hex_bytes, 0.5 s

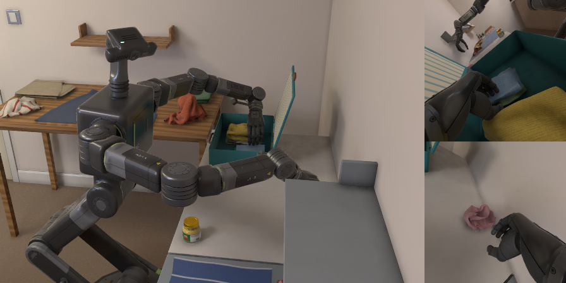R 286 807 1233, 11 99 8, 79 -14 59, 26, tips 15 26 124, 21 67 125, 4 67 125, -13 68 121, -28 70 109. L 172 905 1855, -2 97 -24, 10 25 96, 28, tips 15 -26 124, 21 -68 126, 4 -68 125, -12 -69 121, -28 -71 109. Base. Camera 951, 0 44 90, 100 0 0

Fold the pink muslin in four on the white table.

800800800800800800BA480080080080080080080080080080080080080080080080970857362B7FA789B62800800800800800800800800800800800800800800800800800800
